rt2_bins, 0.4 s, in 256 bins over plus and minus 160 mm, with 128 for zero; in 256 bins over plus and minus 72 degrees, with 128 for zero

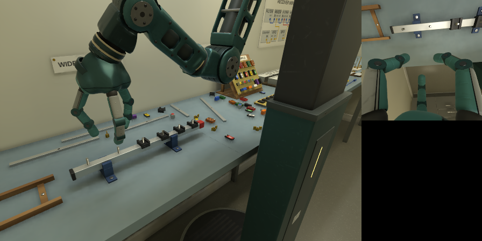R 99 434 161, 0 0 -100, -56 -83 0, 57, tips 0 -37 152, 32 18 152, -32 18 153. Base. Camera -291 555 368, 71 -56 -44, -62 -78 0

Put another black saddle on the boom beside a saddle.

0 161 63 118 128 128 104 155 128 128 128 128 128 128 128 128 128 128 128 128
